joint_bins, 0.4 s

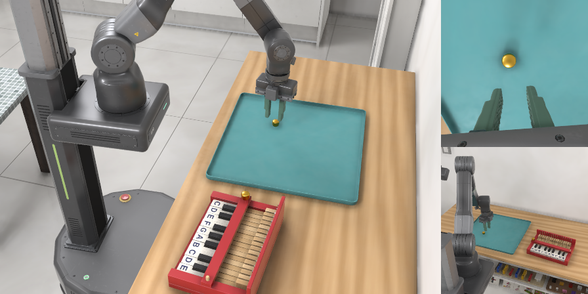R joints -17 47 98 -1 36 -59, 510 64 68, 0 -1 -100, 97 -25 0, 30. Torso joints 483. Base. Camera 610 -1197 965, -16 76 -63, 98 20 -1

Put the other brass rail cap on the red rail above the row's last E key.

115 131 122 129 130 141 70 128 128 128 128
